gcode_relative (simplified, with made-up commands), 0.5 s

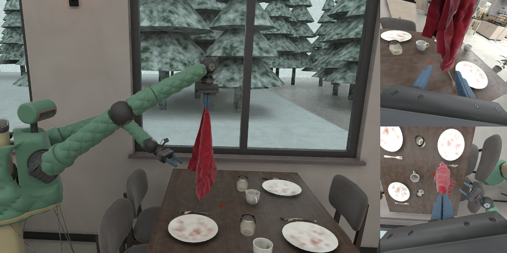R 855 -596 596, 0 0 -100, -96 29 1, 2. L 768 -439 238, 46 -80 -37, -87 -50 0, 55. Camera -31 -1874 843, 51 83 -23, 85 -52 1

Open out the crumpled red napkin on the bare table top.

T1 G91 G1 X0.0 Y0.0 Z0.0 A0.0 B0.0 C0.0 S3.0
